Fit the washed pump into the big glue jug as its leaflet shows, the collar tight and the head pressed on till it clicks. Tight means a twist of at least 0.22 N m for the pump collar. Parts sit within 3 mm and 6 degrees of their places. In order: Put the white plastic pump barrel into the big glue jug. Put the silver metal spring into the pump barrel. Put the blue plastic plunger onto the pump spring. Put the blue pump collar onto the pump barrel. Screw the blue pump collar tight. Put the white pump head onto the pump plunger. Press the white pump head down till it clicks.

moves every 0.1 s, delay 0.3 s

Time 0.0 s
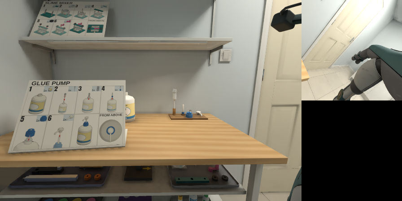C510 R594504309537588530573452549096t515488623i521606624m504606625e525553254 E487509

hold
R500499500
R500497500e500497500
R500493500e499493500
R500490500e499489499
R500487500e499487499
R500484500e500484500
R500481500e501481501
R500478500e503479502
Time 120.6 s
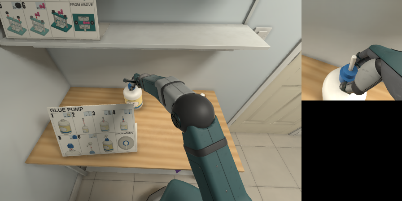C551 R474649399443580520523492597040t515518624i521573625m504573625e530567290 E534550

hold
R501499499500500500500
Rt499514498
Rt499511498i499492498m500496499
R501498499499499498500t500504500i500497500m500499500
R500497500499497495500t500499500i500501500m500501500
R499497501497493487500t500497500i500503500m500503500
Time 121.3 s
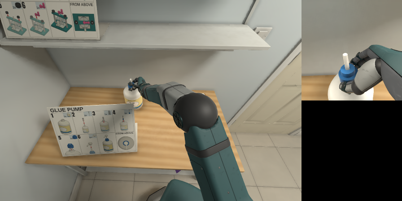C551 R474650399432568529534493594041t516518624i521573626m504574625e530567290 E534550

R497496502495488479500t500495500i500505500m500505500
R495496502495480470500
R494497502497472464500i500504500m500503500
R494498501501467464500t499500500
R494498500505464466500i500501500m500501500
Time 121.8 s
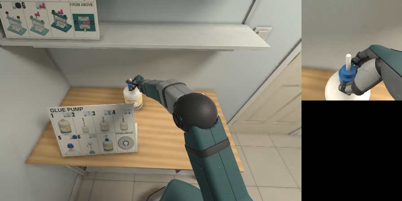C551 R474649399447583517519492598049t516514625i521578626m504578625e529568291 E534550

R494498498510462469500
R495500497515462471500
R496501495520463473500
R497502494521466476500
R498500496514479485500
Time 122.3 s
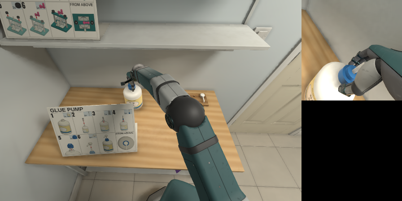C551 R473649399502599510451492587052t515513625i521580626m504580625e525574293 E534550

R500500499
R500500500501499500500
hold
hold
R500500500499501501500t500505500i500495500m500495500
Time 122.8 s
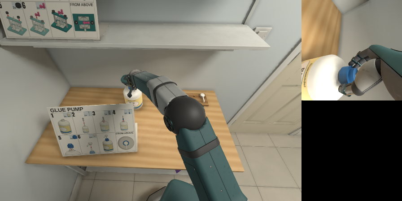C551 R473649398520590538419493558052t515513625i521580626m504580625e525571290 E534550

R500500501498503502500
R501499501496505503500t500505500i500494500m500495500
R501499501493508505500t500499500i500494500m500495500
R501499502490514509500t500499500i500493500m500495500
R502499503487520514500t500503499i500498499m500499499
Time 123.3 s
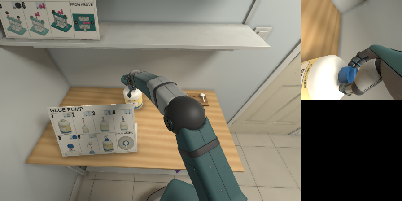C551 R472649398519592536421493561045t515516625i521576626m504576625e525571291 E534550

R504500504485528520500t501509499i499495499m500498499
R506500504485535525500t501515498i499492498m500497499
R506500502488537529500t501515498i499490498m500495499
R507500501492537532500t501515498i499489498m500494499
R507501499496535534500
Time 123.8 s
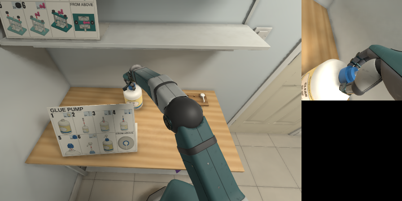C551 R473649399501600510451492587041t515517624i522573626m504574625e526575294 E534550

R507503498500532536500i499488497
R507504497504527536500
R506503496507520532500
R504502497505511520500
hold
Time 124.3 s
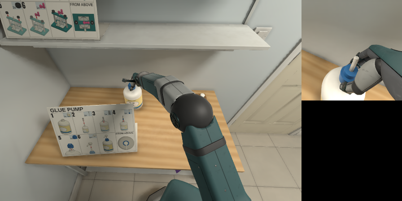C551 R473649399448584516518492598040t515518624i521573626m504573625e530567290 E534550

hold
hold
R500498499500499498500t500508499i500494499m500498500
R500498499499497495500t500501500i500501500m500499500
R499497500497493488500t500498500i500502500m500502500
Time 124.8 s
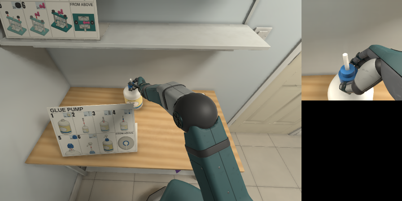C551 R474650399432568529534494594040t515517625i521573626m504573625e530567290 E534550

R497496501495488479500t500496500i500504500m500504500
R495496502495479470500t499495500i500507500m500506500
R494496502497472464500
R493497501501466464500t500499499i499503499
R493498500506464466500m501501500
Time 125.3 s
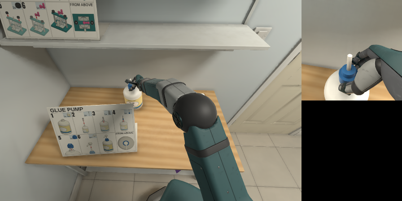C551 R474649399452587513513492599049t516514625i522578626m503577625e529568291 E534550

R494499498511462469500t500502500i500499500
R495500497514462471500
R496501495519463473500
R497502494522466477500
R499500496515479486500
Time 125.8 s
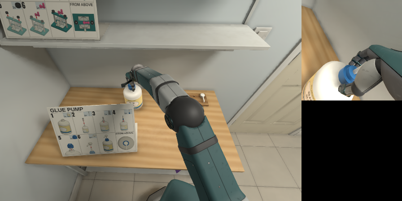C551 R473649399510598518438492578052t515513624i521580626m504580625e525574293 E534550

R500500499505493495500
hold
hold
R500499500499501501500t500505500i500495500m500495500
R500499500498502502500
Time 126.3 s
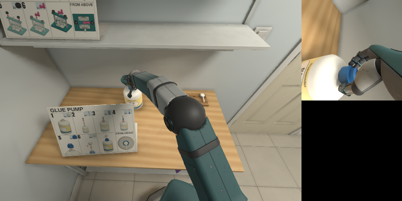C551 R472649398520590538419493558051t515514625i521580626m504580625e525571290 E534550

R501500501496505503500i500495500
R501499502494508505500t500499500i500494500m500496501
R501499503490514509500i500494500m500495501
R502499503487521514500i500499500m500495500
R504499503485528520500t500504499i499497499m500499499
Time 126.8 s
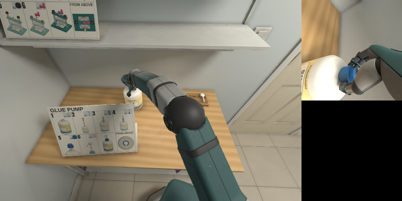C551 R472649399518593531424493565044t515516625i521575626m504575625e525572291 E534550

R505500503485534525500t501510499i499494499m500498499
R506501502488537529500t501515498i499490498m500496498
R507501501491537532500t501515498i499489498m500494499
R507502499496535534500t502515497i499488497m500494498
R507503498500532536500m500494499
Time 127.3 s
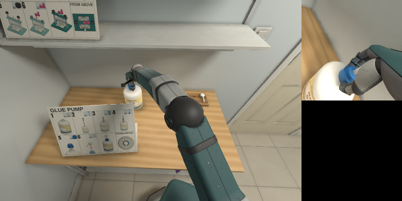C551 R473649399481598504479492597041t515517624i521573626m504573625e527574293 E534550

R507503496504527536500
R506503496507520532500t501515498
R504502497506511520500
R502500498
hold
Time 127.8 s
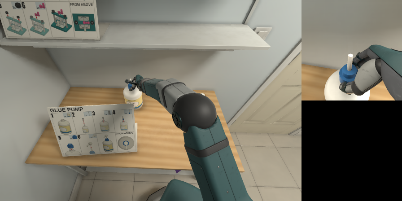C551 R474650399434570528532493594041t516517624i521573626m504572625e530567290 E534550

hold
R500498499499499498500t500508499i500494499m500497500
R499498499498497495500t500500499i500499500m500499500
R498497500497493488500t500498500i500502500m500502500
R497496501496488479500t500496500i500504500m500504500
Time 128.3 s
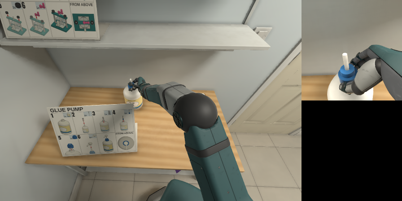C551 R474650399433569528533493594041t515517624i521573626m504573625e530567290 E534550

R495496502496479470500t500495501i500507500m500507500
R493496502497472464500t500497500m500506500
R493497501501467464500t499500500i500503500
R494498500505464466500t500502500m500501500
R495499498510462469500
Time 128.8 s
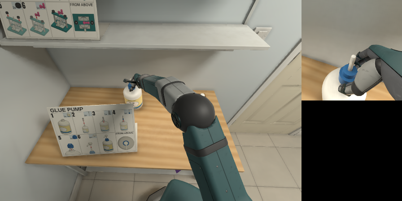C551 R473649399464593508500492600053t515512625i521580626m504579625e528570292 E534550

R495500497515462471500t500501500
R496501495520463473500i500499500
R497502494521466476500
R498500496514479485500
hold
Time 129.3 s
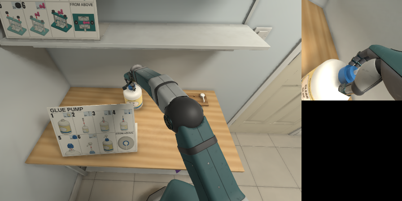C551 R473649399513596523432492573052t515514625i521581626m504580625e525573292 E534550

R500500500
hold
Rt500505500i500494500m500495500
R500500500499501501500
R500500501498503502500t500505500i500494500m500495500
R501499501496505504500t500499500i500493500m500495500
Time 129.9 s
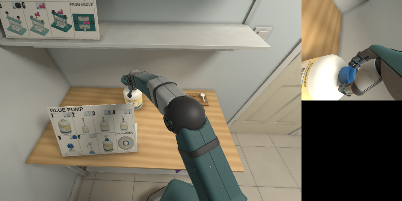C551 R472649398520590538419493558051t515514625i521580626m504580625e525571291 E534550

R501499502494508505500t500499500i500498500m500495500
R501499503490513509500t500501500i500497499m500499500
R503499503487520514500t501508499i500494498
R504499503485529520500t502514498i500491498m500498499
R505499503485535525500t502517497i499489498m500496499
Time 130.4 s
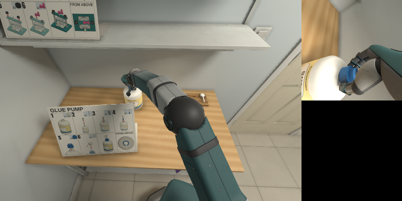C551 R472649399517594529426493567043t515515625i521573626m504573626e525573292 E534550

R506500502488537529500
R506500501492537531500i499488498m501495499
R507501499497535534500
R507502498501532536500i499487497
R506503497505527536500
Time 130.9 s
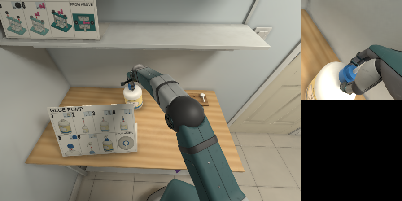C551 R473650399476597504486493599040t514518624i522573626m504573625e527572293 E534550

R505503496507520532500
R504501497505511520500
hold
hold
hold
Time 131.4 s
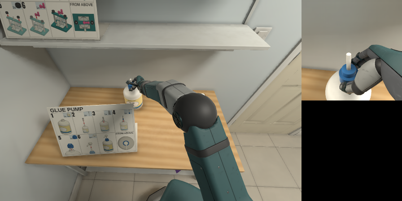C551 R474650399434570528532493594040t515518624i522574626m504573625e530567290 E534550

R500498499500499498500t501508499i500493499m500498500
R500497500499497495500t500501500i501500500m500499500
R498496501496493487500t500498500i500502500m500502500
R497496501495488479500t500496500i500504500m500504500
R495496502496480471500t500495500i499508500m500507500
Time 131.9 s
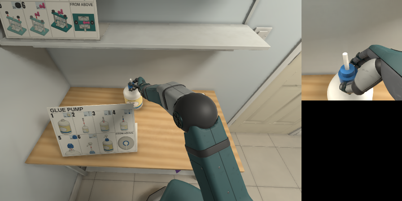C551 R474650399434570527532493595042t515517624i522574626m504573625e530567290 E534550

R494497503497472465500t500496500i499505499
R493498501501467464500t500499500m500503500
R493498499505464466500t500501500
R494498498510462469500i500499500
R496500497514462471500
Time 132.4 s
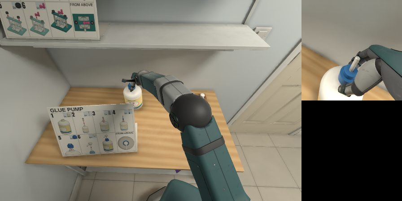C551 R473649399475597505486492599054t515512624i521581625m504580625e528572293 E534550

R496501495519463473500
R497502494522466476500
R499501496515479485500
hold
hold
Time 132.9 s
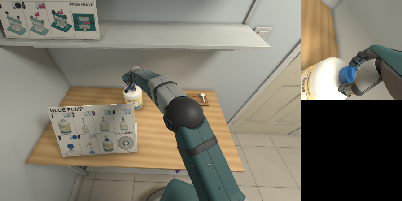C551 R472649398518593533423492564052t515513624i521580625m504580625e525572291 E534550

R499500500500500500500
hold
Rt500505500i500495500m500495500
R501499500499501501500
R501499500498503502500t500505500i500495500m500495500
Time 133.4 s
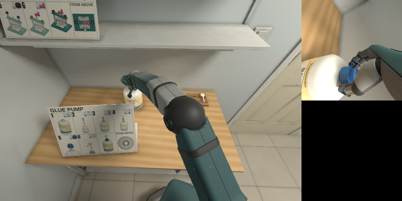C551 R472650398520590538419493558052t515513624i521580625m504580625e525571291 E534550

R500499500496505503500t500499500i500495500m500495500
R500500501494508505500i501500500m500495500
R501499503490514509500t500503500i500499500m500499500
R503499503487521514500t501511498i500496499
R504499503485528520500t501515498i499492499m500497499
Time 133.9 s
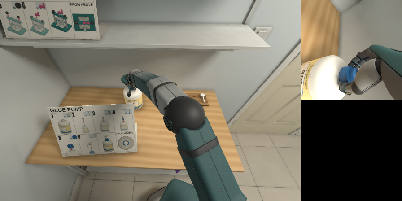C551 R472649398517593531424493565044t515515625i521574626m504574626e525572291 E534550

R504499503485534525500t501515497i500491498m500495498
R505500503488537529500t501514498i500489498m500493498
R506501501492537532500t502514498
R507501499496535534500i499490498
R507503498500532536500t503515498
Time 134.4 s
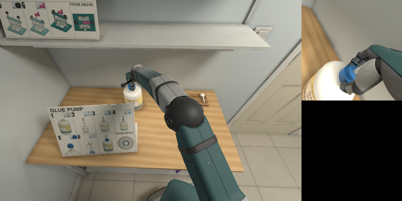C551 R473650399481598504479492597040t514518624i522573625m504574625e526574293 E534550

R506503497504526536500
R506503496507520532500
R504502497505511520500
hold
hold
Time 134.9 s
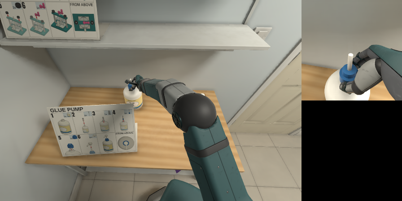C551 R474650399436573526530493595040t516518624i521574625m504573625e530567290 E534550

hold
R500499499500499498500t500507499i500495499m500497500
R500498500499497495500t500501500i500501500m500499500
R499497501496493488500t500498500i500502500m500502500
R497496502495488479500t500496500i500504500m500504500
R495496502496480470500t499496500i500506500m500506500
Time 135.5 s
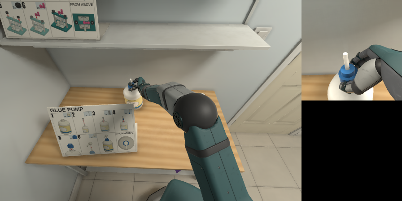C551 R474650399434569528532493594041t516518625i521574626m504574625e530567290 E534550

R494497502497472465500i500504500
R493497501501467464500t499499500
R493498500505464466500
R494499498510462469500
R496500497514462471500
